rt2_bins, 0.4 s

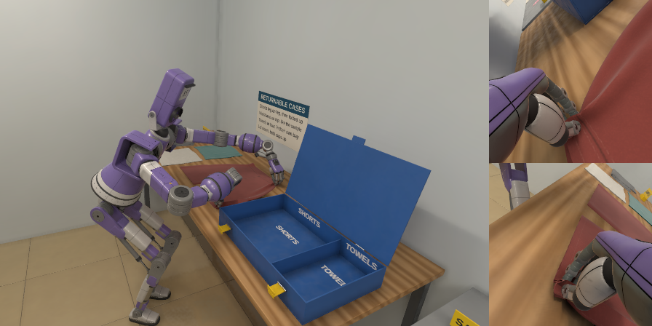R 422 -69 15, 0 0 -100, -57 82 0, 0, tips 17 43 122, 22 58 125, 4 58 125, -12 55 122. L 702 266 17, 9 2 -100, -58 82 -3, 0, tips 18 -43 122, 23 -59 126, 4 -57 125, -13 -53 122. Base. Camera 645 -1413 789, -7 93 -37, 99 10 6

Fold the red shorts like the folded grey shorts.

0 126 131 147 128 128 128 255 128 129 128 127 127 128 128 127 128 128 127 127 127 130 139 128 129 128 254 128 128 128 128 128 128 128 128 128 128 129 128 128 128 128
